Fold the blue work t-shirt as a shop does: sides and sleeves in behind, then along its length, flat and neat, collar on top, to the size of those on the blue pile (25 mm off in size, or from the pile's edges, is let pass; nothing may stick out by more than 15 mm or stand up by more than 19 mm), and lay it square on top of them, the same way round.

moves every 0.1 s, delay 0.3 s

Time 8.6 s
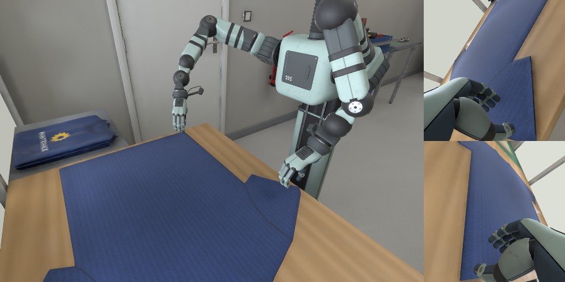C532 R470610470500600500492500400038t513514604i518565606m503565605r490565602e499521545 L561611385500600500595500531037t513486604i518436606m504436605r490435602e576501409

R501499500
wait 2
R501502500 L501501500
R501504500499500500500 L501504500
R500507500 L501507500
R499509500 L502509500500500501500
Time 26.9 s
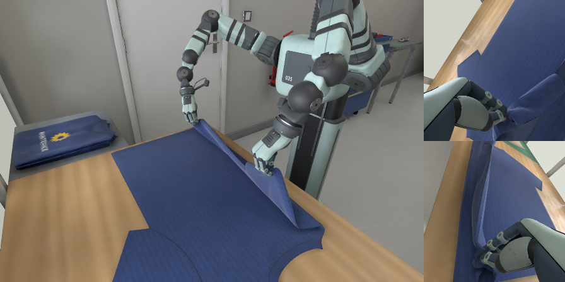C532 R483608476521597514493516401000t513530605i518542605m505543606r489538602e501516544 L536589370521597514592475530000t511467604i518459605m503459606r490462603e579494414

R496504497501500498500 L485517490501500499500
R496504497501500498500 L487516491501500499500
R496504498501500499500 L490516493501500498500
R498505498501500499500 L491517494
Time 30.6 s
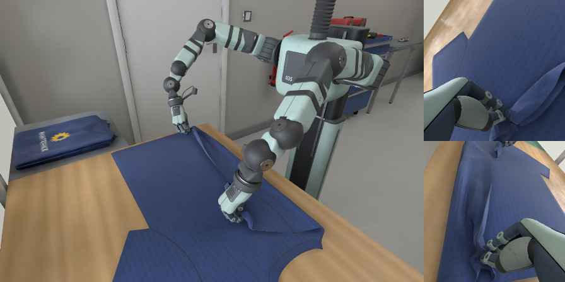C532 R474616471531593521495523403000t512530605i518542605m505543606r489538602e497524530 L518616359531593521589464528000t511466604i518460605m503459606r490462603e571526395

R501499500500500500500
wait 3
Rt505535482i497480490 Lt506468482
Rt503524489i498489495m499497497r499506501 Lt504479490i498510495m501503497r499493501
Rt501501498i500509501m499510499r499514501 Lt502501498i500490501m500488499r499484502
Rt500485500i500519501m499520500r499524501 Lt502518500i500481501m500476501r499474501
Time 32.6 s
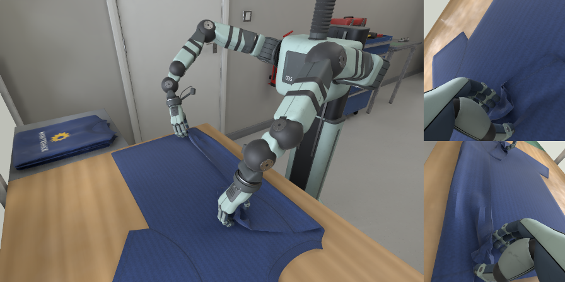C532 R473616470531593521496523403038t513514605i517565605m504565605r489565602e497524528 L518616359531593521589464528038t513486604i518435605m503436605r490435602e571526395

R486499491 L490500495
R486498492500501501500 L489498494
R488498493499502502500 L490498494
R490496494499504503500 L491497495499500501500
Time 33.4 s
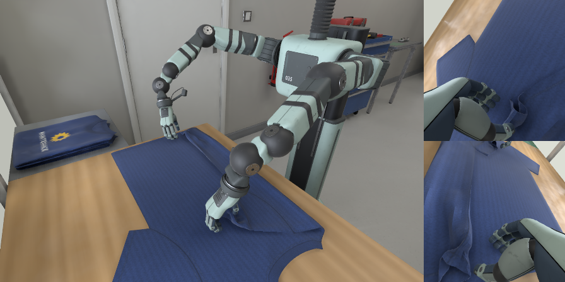C532 R463614464529594519491522403038t513514605i517565605m504565605r489565602e496528521 L509615354530593520589465528038t513486604i518435605m503436605r490435602e572537391

R494488496499507505500 L493486496497500505500
R496487497499507505500 L495485497497500505500
R497487498499506505500 L496485498497500505500
R498487499499505505500 L497485499497500504500
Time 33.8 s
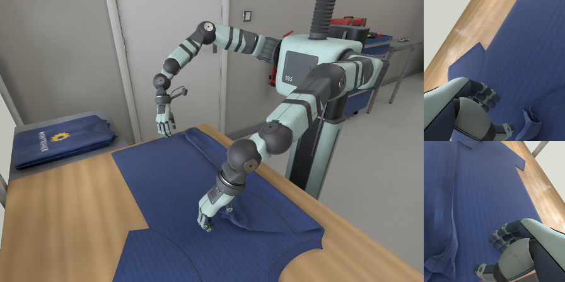C532 R459611462522596514478519404038t513514605i517565605m504565605r489565602e497525523 L505612352523596516592473530038t513486604i518435605m503436605r490435602e572537391

R499488499499505504500 L497486499497501503500
R500489500499504503500 L498487499498500503500
R501491500499503502500 L500490500498500503500
R501494500500502502500 L501494501
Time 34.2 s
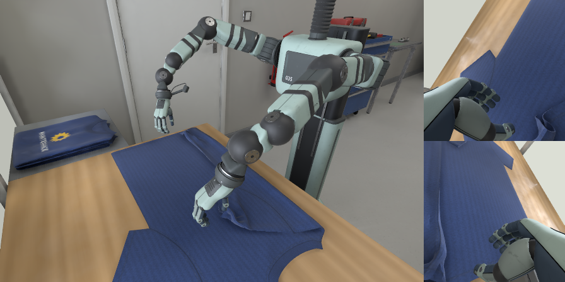C532 R457606461517598511468516406038t513514605i517565605m504565605r489565602e498521525 L502606350517598512593480530038t513486604i518435605m503436605r490435602e572533392

hold
hold
hold
hold
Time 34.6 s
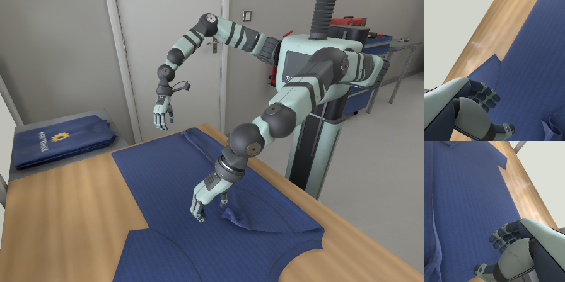C532 R457603461514599510464514408038t513514605i517565605m504565605r489565602e499518527 L501602350514599509594483531038t513486604i518435605m503436605r490435602e572529393

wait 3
R509499504500503500500e500500507 L507499507500498500500
R517499508501507500500e501497512 L513499513500496499500
R523499512502510500500 L517498518500494499500
R527499514503512500500 L519499520500492499500
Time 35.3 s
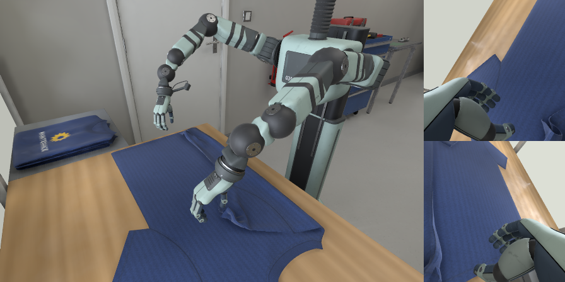C532 R457603461514599510464514408038t513514605i517565605m504565605r489565602e499518527 L501603350514599509594483531038t513486604i518435605m503436605r490435602e572529393

R528499513503513500500 L521500520501491498500
R529500513503514500500 L521501519501491498500
R528501513503516500500 L520502519500490498500e495485523
R527501512503517499500 L519502519500490497500e495488523
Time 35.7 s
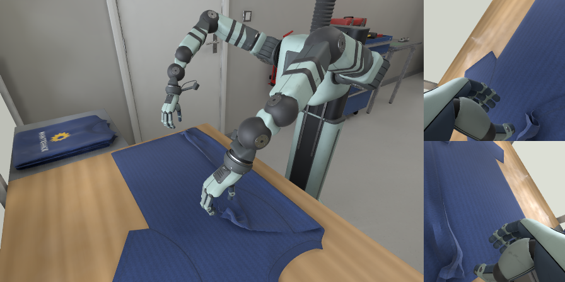C532 R466603465516598510452517414038t513514605i517565605m504565605r489565602e500515534 L507603356515598511590482539038t513486604i518435605m503436605r490435602e570517401

R525501511504517499500 L517502517500489497500e496491519
R522501510504517500500 L515503514501489498500
R517502508504517500500 L512505511501489498500
R514503506503517500500 L509505508500490498500
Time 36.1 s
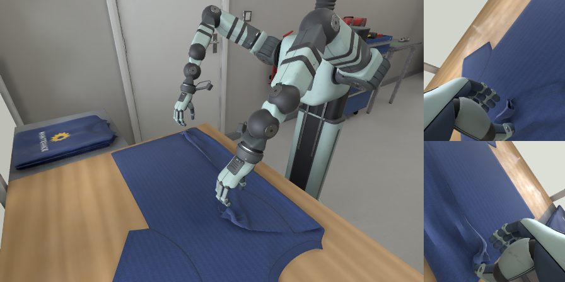C532 R477603471519598510433520429038t513514605i517565605m504565605r489565602e503511538 L516604365517598514583479551038t513486604i518435605m503436605r490435602e569509411

R510503504503516500500 L505507505500491498500e499501500
R507504503503515500500 L503508502500493498500e500503494
R504510501503511500500 L502514500501496499500e497509493
R502516500502506500500 L501520500
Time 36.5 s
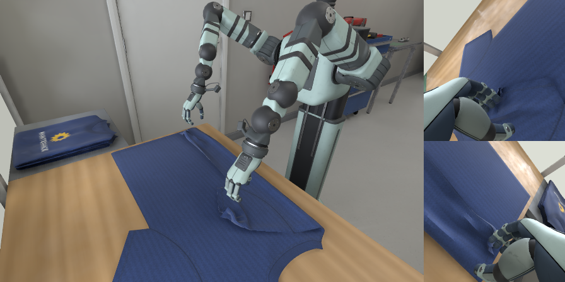C532 R485605474522597510417524449038t513514605i517565605m504565605r489565602e504508535 L521606370517597517573476564038t513486604i518435605m503436605r490435602e568506417

R501522500 L501521500500500500500
R501524501 L500517500
R497516500 L497509497
R492505498e496509500 L495503493
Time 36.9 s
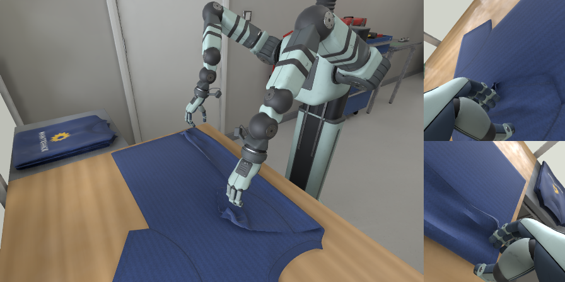C532 R487609475523597510410525465038t513514605i517565605m504565605r489565602e503509528 L522612370518597519568474569038t513486604i518435605m503436605r490435602e567509415

R491499497 L494500490
R490499497 L493499490
R490499497 L493499491
R490499498 L493500491
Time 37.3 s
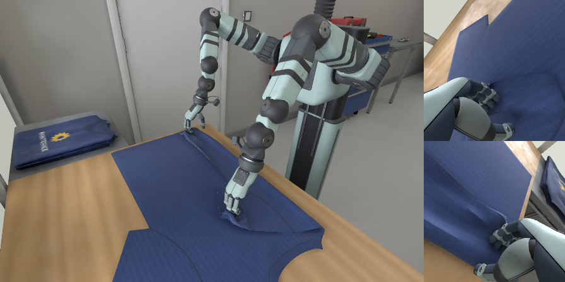C532 R485616474524597510410526465038t513514605i517565605m504565605r489565602e501513526 L520617369518597519568474569038t513486604i518435605m503436605r490435602e565514413

R491499497 L492499491
R491500497 L493499491
R490500497 L493499490
R490499497 L493499490
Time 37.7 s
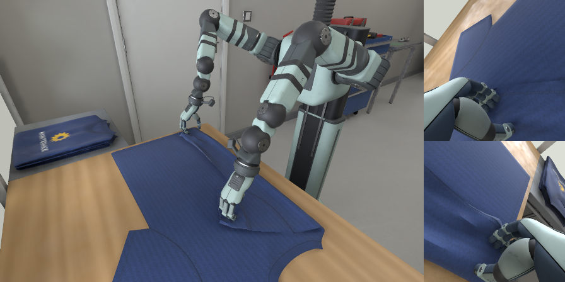C532 R480616473524597510410526465038t513514605i517565605m504565605r489565602e500514526 L517617365518597519568474569038t513486604i518435605m503436605r490435602e565517410

R491499497 L492500491
R491499498 L492500492
R490499498 L493499491
R490500497 L493499491
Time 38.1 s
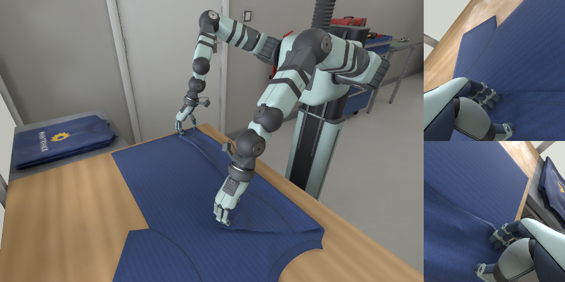C532 R475616472524597510410526465038t513514605i517565605m504565605r489565602e500515524 L513617360518597519568474569038t513486604i518435605m503436605r490435602e565521406

R491500497 L493499491
R491499497 L493500491
R490499497 L493499491
R490498497 L493498492
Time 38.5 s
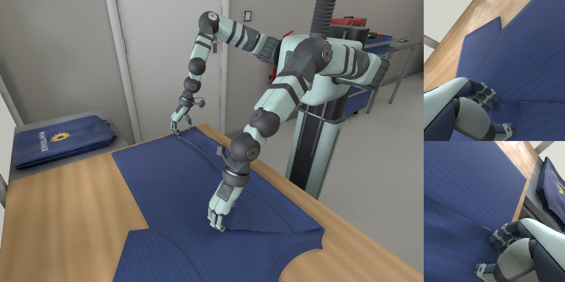C532 R471616471524597510410526465038t513514605i517565605m504565605r489565602e500516523 L509617356518597519568474569038t513486604i518435605m503436605r490435602e565526403

R493494497499502502500 L495493494498501501500
R496488496499503504500 L496488496497502503500
R497482494498504505500 L495482497496502505500
R496479492498505506500 L495479497495502505500
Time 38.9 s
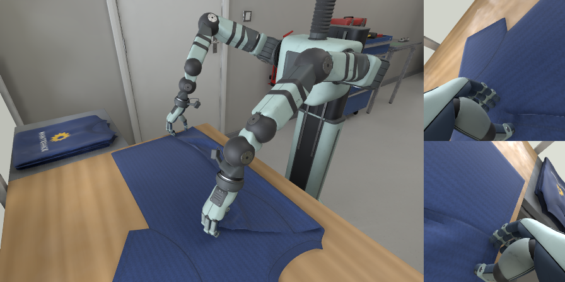C532 R466616469524597510410526465038t513514605i517565605m504565605r489565602e499517521 L505617352518597519568474569038t513486604i518435605m503436605r490435602e566531400

R495478492498506507500 L494478496495503505500
R495479492498506507500 L493479496495503505500
R496482493498505506500 L494481496496502504500
R497485494498504505500 L496485497497502503500
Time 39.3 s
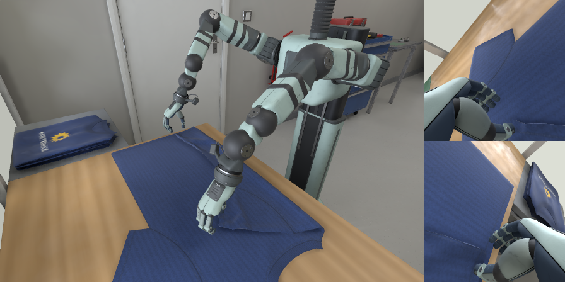C532 R464609466517598506407518470038t513514605i517565605m504565605r489565602e501514520 L502610350513598513571482568038t513486604i518435605m503436605r490435602e566527401

R499491498 L498491499
hold
L501499501500500501500
hold
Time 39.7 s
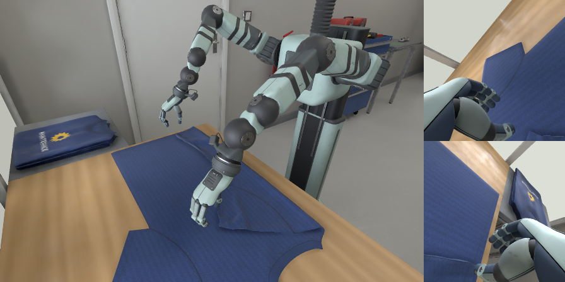C532 R461602463509600502403509477038t513514605i517565605m504565605r489565602e503510519 L499602348507600506575490566038t513486604i518435605m503436605r490435602e567523402

hold
L502500501
B505500500
B513501500
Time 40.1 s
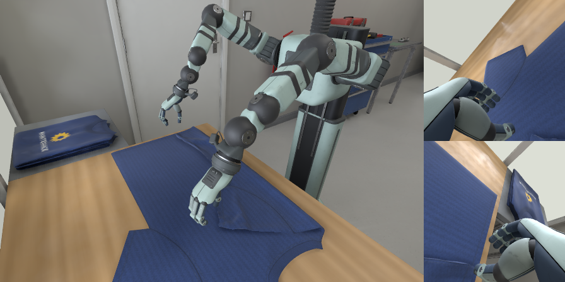C532 R461601463508600502403509477038t513514605i517565605m504565605r489565602e503510519 L499602347506600506575491566038t513486604i518435605m503436605r490435602e567523403

B523502500
R498502498 B532503500
B539503500
B543504500
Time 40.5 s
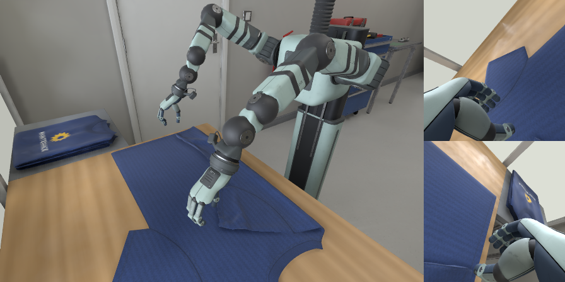C532 R459600461508600501403508477038t513514605i517565605m504565605r489565602e501510517 L496601346506600506575492566038t513486604i518435605m503436605r490435602e565523401

B546504500
B547504500
B546504500
B543504500
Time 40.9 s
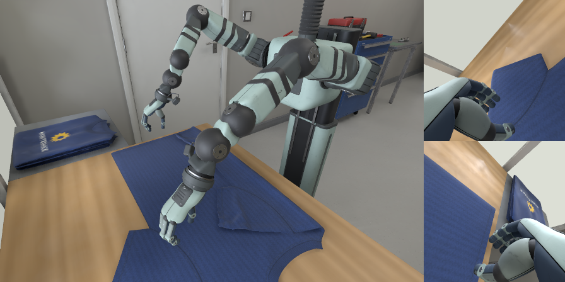C532 R444601450509600502403509477038t513514605i517565605m504565605r489565602e489510507 L482602334506600506575491566038t513486604i518435605m503436605r490435602e552524391

B538503500
B532502500
B524502500
B514502500
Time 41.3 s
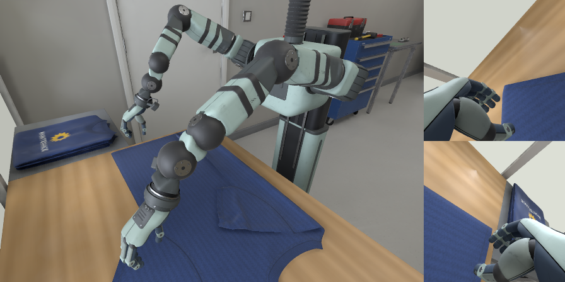C532 R429601437508600502403509477038t513514605i517565605m504565605r489565602e473510494 L467602322506600506575491566038t513486604i518435605m503436605r490435602e537523379

hold
hold
hold
hold
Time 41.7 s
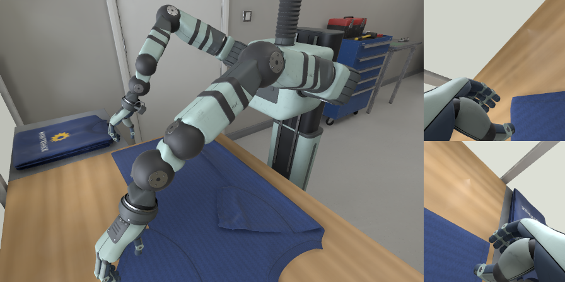C532 R422601432509600502403509477038t513514605i517565605m504565605r489565602e465510488 L459602316506600506575491566038t513486604i518435605m503436605r490435602e528522372

hold
hold
hold
hold
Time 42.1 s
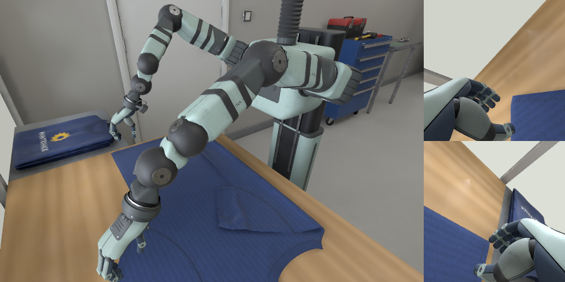C532 R423601432508600502403508477038t513514605i517565605m504565605r489565602e465510488 L460602317506600506575492566038t513486604i518435605m503436605r490435602e528523372

hold
hold
R499502500500502501500 L500502501
R498505500500504502500 L499505502499500501500
